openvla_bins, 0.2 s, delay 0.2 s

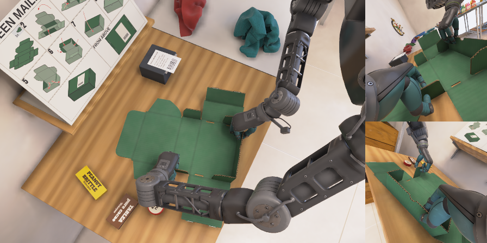R 203 52 1162, -4 49 87, -100 4 -6, 0, tips 18 35 123, 21 48 125, 5 45 121, -11 43 120. L -23 164 1138, 19 32 93, -21 94 -28, 5, tips 16 -25 106, 20 -48 104, 6 -43 72, -10 -40 64. Base. Camera 1138, -4 -42 -91

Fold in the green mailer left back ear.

128 128 128 128 128 128 0 128 128 128 128 128 128 128 128 128 128 128 128 137 128 122 131 116 134 0 129 124 127 129 130 127 128 128 127 128 128 127 128 128 128
